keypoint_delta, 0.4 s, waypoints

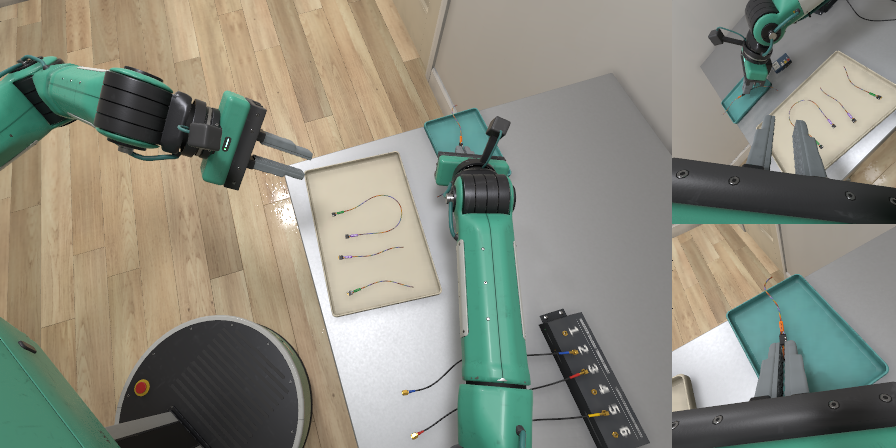R 205 646 386, 11 64 76, 99 -1 -14, 4. L -82 460 268, 80 59 -2, -44 57 -69, 20. Camera 685, -6 93 35, 100 6 0

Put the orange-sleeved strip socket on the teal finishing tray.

R500519500505500499496500500
